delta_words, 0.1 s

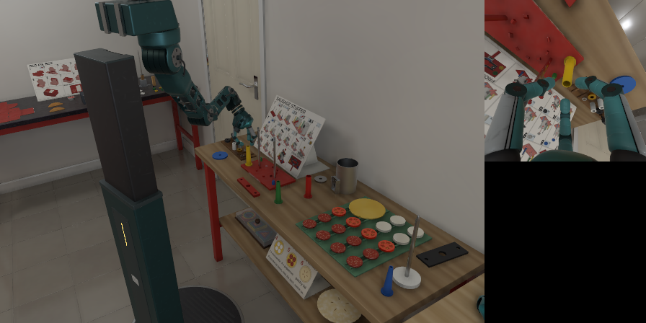R -14 762 1665, 15 98 13, -69 1 72, 39, tips 0 -28 153, 24 14 153, -24 14 152. Base. Camera 906, -2 46 89, 100 5 0

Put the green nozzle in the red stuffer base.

R left 3 up 36 near 27 tipleft 1 open 1i500500500m500500500
